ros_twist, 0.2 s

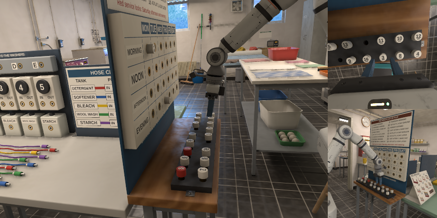R 575 -10 948, 13 1 -99, 10 -99 0, 44. Camera 400 917 1249, 36 -89 -28, -93 -36 -7

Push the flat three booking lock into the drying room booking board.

twist: {linear: {x: 0.001, y: -0.008, z: -0.049}, angular: {x: 0.00, y: 0.41, z: 0.03}}
gripper: {position: 0.044}
